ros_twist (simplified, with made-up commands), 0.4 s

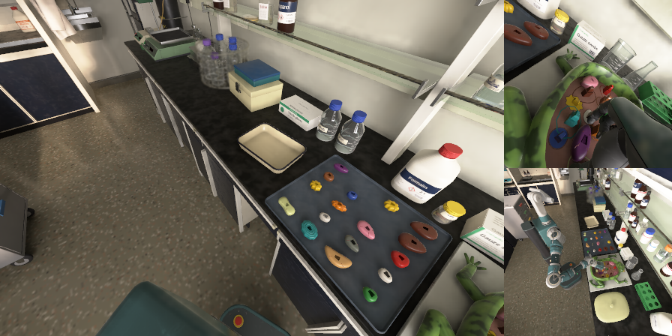R 285 -462 38, 2 1 -100, 88 -48 1, 46, tips 15 4 125, 15 86 126, 6 44 71, -10 40 61, -21 40 57. Base. Head 27 49. Camera 118 31 602, 58 30 -76, 46 -89 0

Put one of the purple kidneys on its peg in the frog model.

twist: {linear: {x: -0.007, y: 0.004, z: 0.047}, angular: {x: 0.00, y: 0.00, z: 0.00}}
gripper: {position: 0.048}
thumb: {thumb_x: 0.000, thumb_y: 0.000, thumb_z: 0.000}
index: {index_x: 0.000, index_y: 0.007, index_z: 0.001}
middle: {middle_x: 0.000, middle_y: 0.000, middle_z: 0.003}
ring: {ring_x: 0.000, ring_y: 0.001, ring_z: 0.002}
little: {little_x: 0.000, little_y: 0.001, little_z: 0.003}
cmd_vel: {linear: {x: 0.000, y: 0.000}, angular: {z: 0.000}}
head: {pan: 0.00, tilt: 0.00}
